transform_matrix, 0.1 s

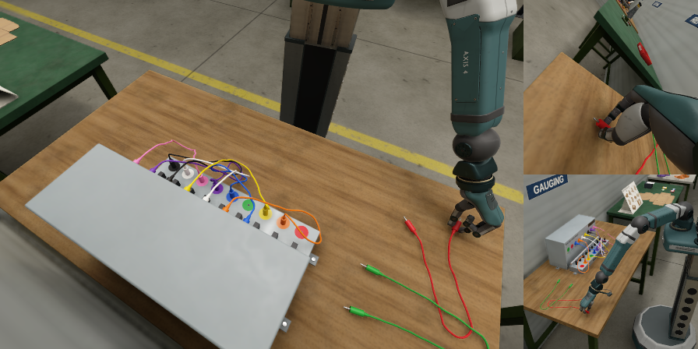R 529 518 835, 13 -8 -99, 52 85 0, 3, tips 14 31 125, 16 56 125, 7 44 71. Camera 929 135 1447, -51 -20 -83, -35 94 -1
matrix: -0.844 0.520 0.130 0.529 0.514 0.854 -0.078 0.518 -0.152 0.001 -0.988 0.835; gripper: 0.003; thumb: 0.014 0.031 0.125; index: 0.016 0.056 0.125; middle: 0.007 0.044 0.071

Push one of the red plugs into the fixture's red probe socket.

matrix: -0.772 0.634 0.042 0.532 0.633 0.773 -0.032 0.519 -0.053 0.001 -0.999 0.833; gripper: 0.000; thumb: 0.015 0.037 0.124; index: 0.017 0.053 0.125
